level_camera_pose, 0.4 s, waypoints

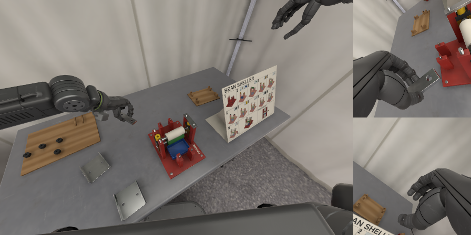R 315 108 432, -12 96 27, -41 -29 86, 35, tips 12 15 104, 18 63 105, 3 63 105, -11 64 102, -23 65 92. L -199 367 310, 0 100 0, -52 0 -85, 17, tips 12 -24 104, 19 -53 105, 5 -53 105, -8 -36 47, -18 -36 42. Base. Camera 1335, 0 77 64, 100 0 0
R579527358488596527459471586035t500500500i500500500m500500500r500500500l500500500 L450592328500600500448500415017t500500500i500500500m500500500r500500500l500500500 B500500500

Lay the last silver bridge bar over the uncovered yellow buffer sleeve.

Rr500501500 L478592316500600500417500444002t503478492i499512495m499509496r500501500
